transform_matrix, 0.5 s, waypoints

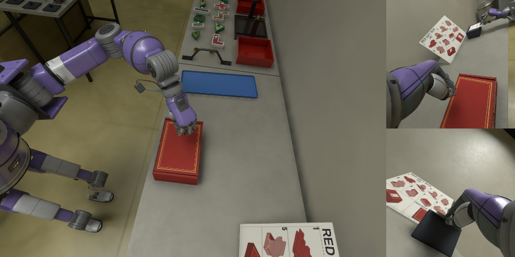R 659 -416 860, 91 6 -42, 42 3 91, 0, tips 15 41 124, 21 53 126, 4 54 125, -13 51 123. L 588 175 984, 0 0 -100, -75 66 0, 0, tips 15 -41 124, 21 -51 126, 4 -49 125, -13 -51 122. Base. Camera 655 -163 1528, -4 55 -83, 98 16 6
right matrix: -0.071 0.418 0.905 0.659 0.997 0.035 0.062 -0.416 -0.005 0.908 -0.420 0.860; gripper: 0.000; thumb: 0.015 0.041 0.124; index: 0.021 0.053 0.126; middle: 0.004 0.054 0.125; ring: -0.013 0.051 0.123
left matrix: -0.663 -0.748 -0.002 0.588 -0.748 0.663 -0.001 0.175 0.002 0.001 -1.000 0.984; gripper: 0.000; thumb: 0.015 -0.041 0.124; index: 0.021 -0.051 0.126; middle: 0.004 -0.049 0.125; ring: -0.013 -0.051 0.122
base: 0.000 0.000 0.000

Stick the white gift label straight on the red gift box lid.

right matrix: -0.070 0.470 0.880 0.659 0.998 0.034 0.061 -0.416 -0.001 0.882 -0.471 0.900; thumb: 0.017 0.058 0.118; index: 0.020 0.041 0.121; middle: 0.004 0.051 0.124; ring: -0.012 0.046 0.121
left matrix: -0.663 -0.748 -0.003 0.620 -0.748 0.664 -0.001 0.177 0.002 0.001 -1.000 0.954; thumb: 0.016 -0.044 0.123; index: 0.021 -0.048 0.125; middle: 0.004 -0.048 0.124
